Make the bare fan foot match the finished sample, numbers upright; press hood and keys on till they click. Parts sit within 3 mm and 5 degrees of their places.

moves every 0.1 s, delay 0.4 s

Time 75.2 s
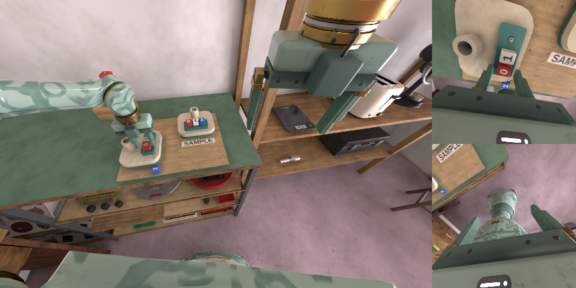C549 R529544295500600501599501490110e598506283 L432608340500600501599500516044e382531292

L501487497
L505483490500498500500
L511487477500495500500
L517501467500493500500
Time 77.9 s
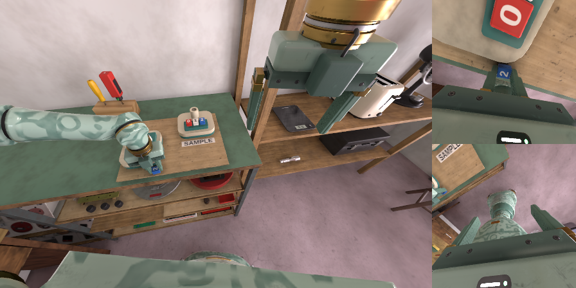C549 R529544295500600500599501490110e598506283 L441623322500600500596499529027e381539292

L500487500
L499475503
L497465507500501500500
L494459517500502500500
L490460526500503500500
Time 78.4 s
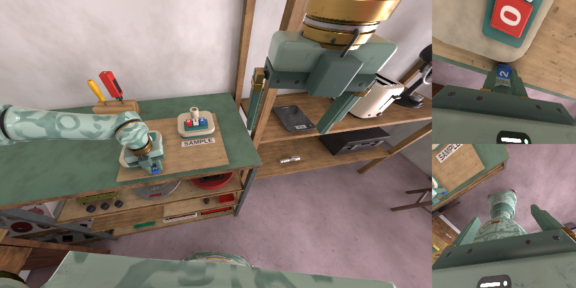C549 R529544295500600500599501490110e598506283 L441622321500600500596499529027e381539292

L486467536499504500500
L484477543500505500500
L483490546500505501500
L483501547501505501500
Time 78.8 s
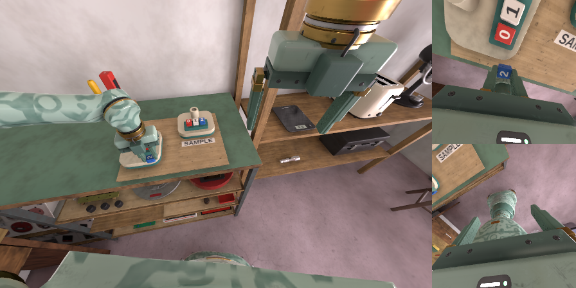C549 R529544295500600501599501490110e598506283 L439607327501600501596499527027e380533290

L486512538501504500500
L490516527501503500500
L494514513
L498508504
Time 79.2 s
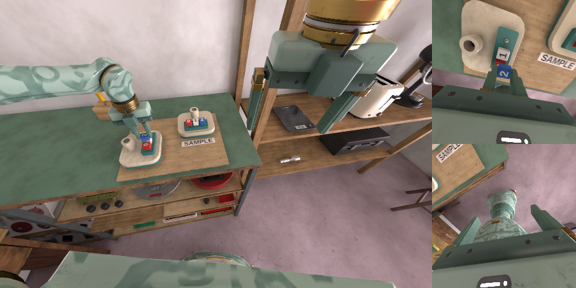C549 R529544295500600501599500490110e598506283 L433599345501600499598499520027e383528293

L500504500
hold
hold
hold
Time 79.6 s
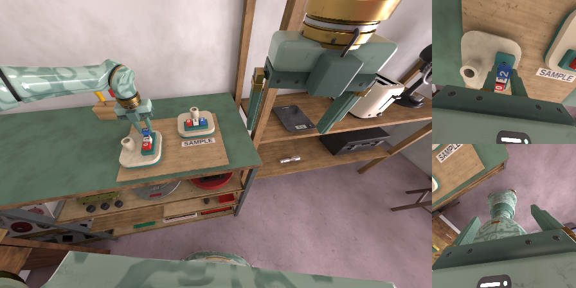C549 R529544295500600500599500490110e598506283 L429604355501600500599499516027e388531297

hold
L500503499500500501500
L500507500
L500509500
L500508500
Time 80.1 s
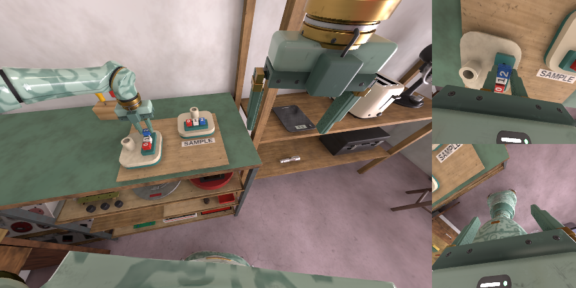C549 R529544295500600500599501490110e598506283 L429605355501600500599499516027e389532298

L500507500501501500500
L500507499
L500506499
L500508499
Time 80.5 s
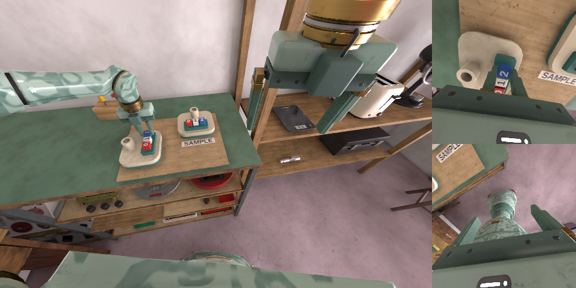C549 R529544295500600500599501490110e598506283 L429608355500600500599500516027e389533298

hold
hold
hold
L499502499
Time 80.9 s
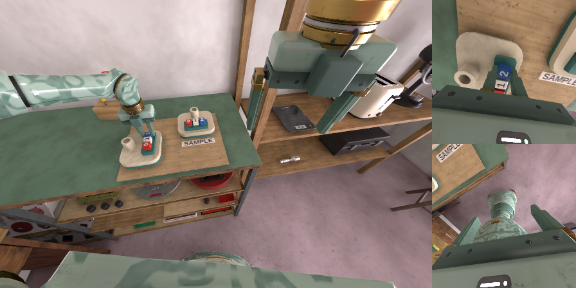C549 R529544295499600501599501490110e597506283 L429610355500600501599500516027e389534299

L499497499
L500496499
hold
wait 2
L500497500500500500517
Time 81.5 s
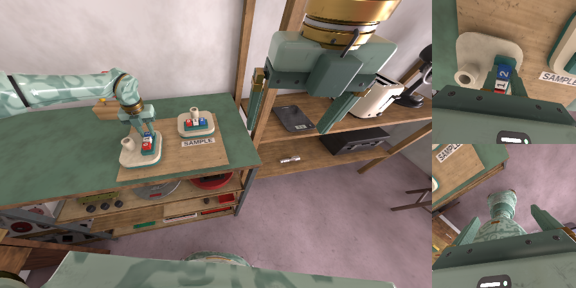C549 R529544295500600500599501490110e598506283 L429609355500600501599500516027e389533298

L500496500
hold
hold
hold
L500491499
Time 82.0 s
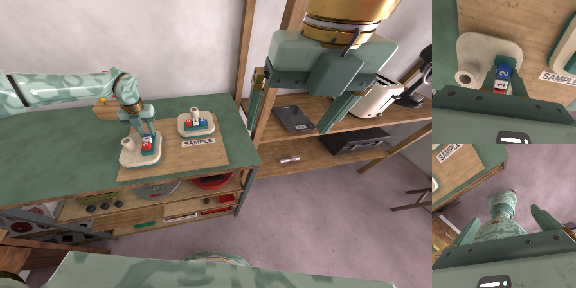C549 R529544295500600500599501490110e598506283 L429609355500600501599500516030e389533298

L500481498500500500536
L502469496
L505462491
L508459484
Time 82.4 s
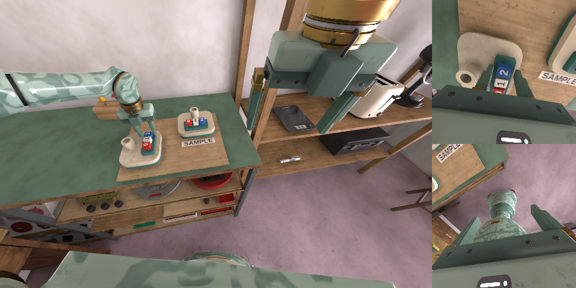C549 R529544295500600500599501490110e598506283 L429608355500600501599500516044e389533298

L511461478
L511468476
L511476477
L508486483
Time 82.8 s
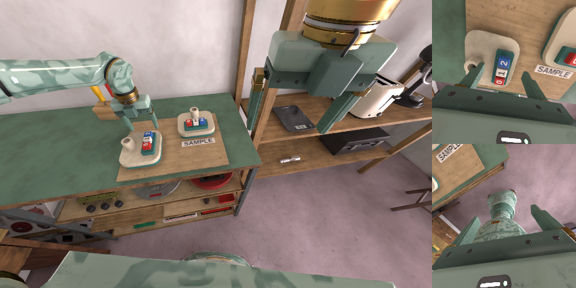C549 R529544295500600500599501490110e598506283 L430599354500600501599500516080e387527296

L505492490
hold
hold
hold
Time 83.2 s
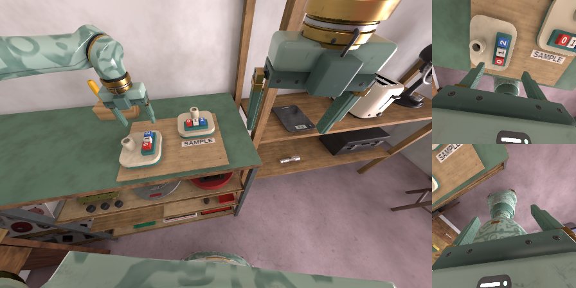C549 R529544295499600500599501490110e598506283 L434583344500600501599500516080e384521292

hold
hold
hold
hold
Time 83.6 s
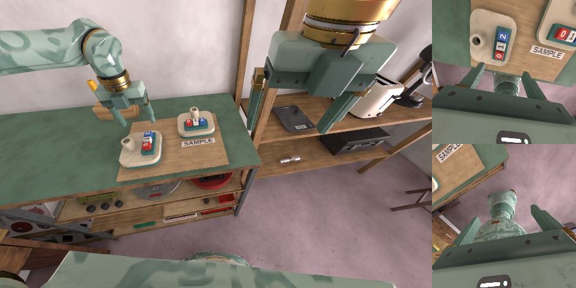C549 R529544295500600500599501490110e598506283 L435581342500600501599500516080e384520291

hold
hold
hold
hold
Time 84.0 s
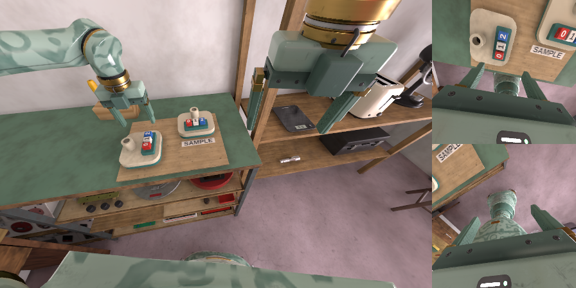C549 R529544295500600500599501490110e598506283 L436581342500600501599500516080e384520291

hold
hold
hold
hold
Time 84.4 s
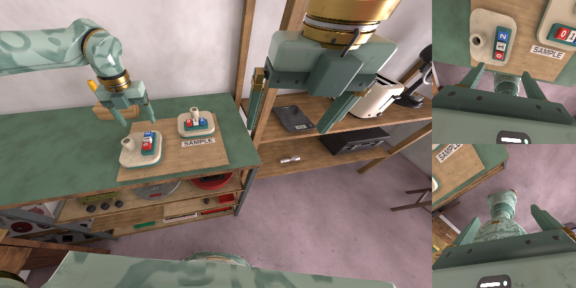C549 R529544295500600500599501490110e598506283 L436581342500600501599500516080e384520291

done
